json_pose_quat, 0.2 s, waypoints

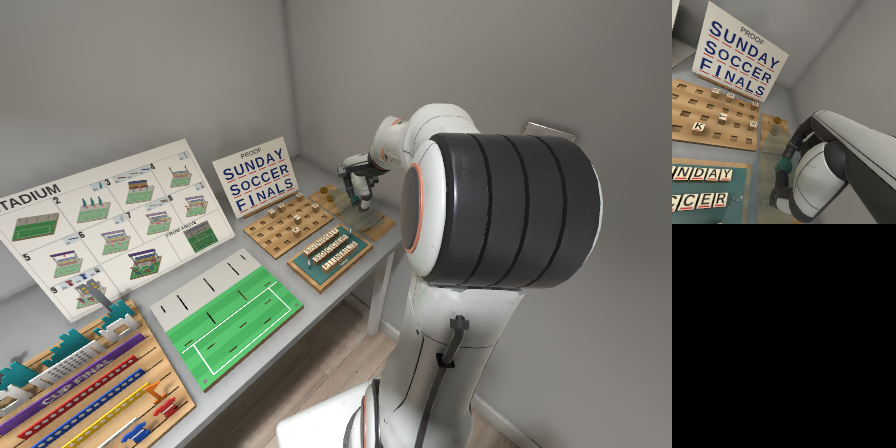R 594 -177 91, 0 0 -100, 100 -5 0, 9, tips 25 45 154, 26 87 156, 9 64 89, -14 60 80, -31 59 72. Camera 17 124 637, 66 -27 -70, -38 -92 0
{"arm": {"position": [0.594, -0.177, 0.091], "rotation": [0.002, -0.724, -0.690, 0.000], "gripper": 0.009, "thumb": [0.025, 0.045, 0.154], "index": [0.026, 0.087, 0.156], "middle": [0.009, 0.064, 0.089], "ring": [-0.014, 0.060, 0.080], "little": [-0.031, 0.059, 0.072]}}

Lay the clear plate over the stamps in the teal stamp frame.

{"arm": {"position": [0.580, -0.160, 0.095], "rotation": [0.006, -0.773, -0.634, 0.001], "gripper": 0.000, "thumb": [0.025, 0.053, 0.150], "index": [0.027, 0.078, 0.151], "ring": [-0.014, 0.061, 0.079], "little": [-0.030, 0.059, 0.072]}}
